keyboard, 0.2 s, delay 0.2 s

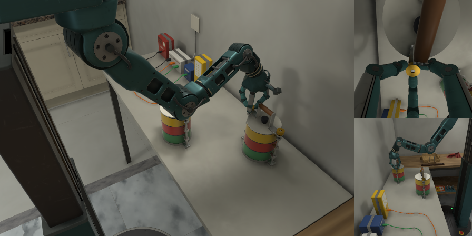R 259 682 834, 0 100 0, -99 0 -14, 24, tips 0 -20 152, 17 10 152, -18 11 152. Base. Camera 860, -2 66 75, 100 4 0

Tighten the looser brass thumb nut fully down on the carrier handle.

> r1 e10 x18 thumb 0 5 -3 index -5 -4 -4 middle 4 -2 -3
